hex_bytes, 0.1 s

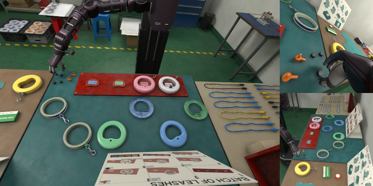R -452 616 638, 0 100 1, -60 1 -80, 34, tips 13 16 104, 20 62 105, 5 62 105, -8 34 56, -18 33 50. Base. Camera 648, 8 77 63, 100 -10 0

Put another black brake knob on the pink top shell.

7F980284180080080094D800800800800800800800800800800800800800800800800800800
